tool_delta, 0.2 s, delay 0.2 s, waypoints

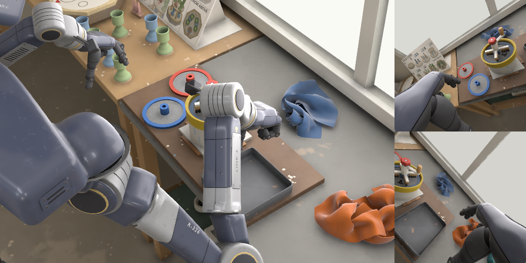R 63 973 964, 0 100 0, 66 0 75, 96, tips 15 -12 123, 24 105 124, 6 106 125, -10 40 66, -21 39 60. L -285 975 1232, 0 100 0, -66 0 -75, 96, tips 15 12 123, 23 -106 124, 6 -106 125, -10 -40 66, -21 -39 59. Base. Camera 1253, -4 70 72, 100 6 0

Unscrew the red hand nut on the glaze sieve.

R506505501500499500500t500500500i500500500m499500500r500500500l500500500 L494495504500500500500t500500500i499500500m500500500r500500500l500500500 B563567396
